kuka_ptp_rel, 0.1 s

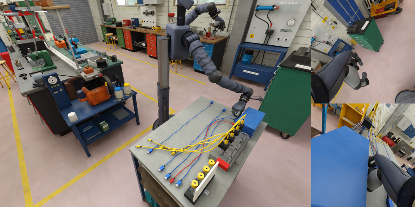R joints 23 48 -33 53 26 -103 149, 337 -628 30, -12 -22 -97, -87 -44 21, 0, tips 17 39 106, 18 67 109, 5 30 85, -10 41 57, -21 40 52. L joints 122 17 -81 113 88 -99 95, 410 -20 546, 0 0 -100, -100 0 0, 13, tips 17 -27 106, 17 -67 107, 6 -43 74, -10 -40 66, -21 -39 60. Torso joints 895. Base. Camera -421 -1331 807, 13 80 -59, 98 -19 -4

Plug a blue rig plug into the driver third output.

R: PTP_REL {A1 0.02, A2 -0.05, A3 -0.02, A4 -0.06, A5 -0.02, A6 0.02, A7 0.01}
L: GRIP(13.2)
